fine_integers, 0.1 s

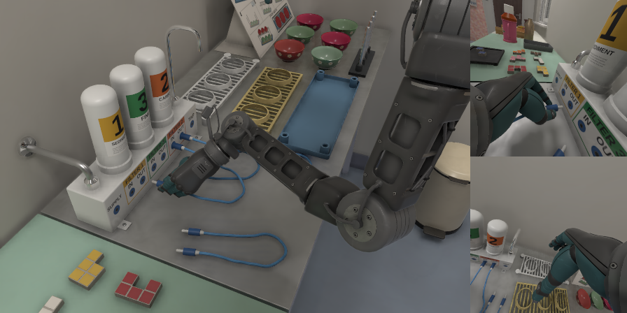R 461 -32 406, 8 5 -100, 96 -26 7, 96, tips 15 -12 123, 21 106 124, 4 106 125, -13 107 122. L 525 297 56, 72 2 -70, 3 -100 0, 3, tips 16 -34 124, 16 -59 125, 6 -45 62, -10 -42 56. Base. Camera 94 859 737, 31 -69 -65, -91 -41 0
46080,-3249,40605,24846,18990,1490,9600,1493,-1202,12307,2112,10564,12424,394,10632,12533,-1255,10668,12163,52470,29742,5567,-28837,-403,-12199,319,1610,-3360,12369,1574,-5871,12506,649,-4488,6242,-979,-4230,5564,0,0,0

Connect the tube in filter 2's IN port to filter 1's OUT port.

46111,-3275,40618,24840,18983,1482,9600,1492,-1200,12307,2113,10562,12425,393,10631,12533,-1256,10666,12164,53107,30082,5601,-28991,191,-12284,0,1766,-4809,11873,1792,-4505,11992,643,-4487,6269,-977,-4187,5569,-2,-15,-1
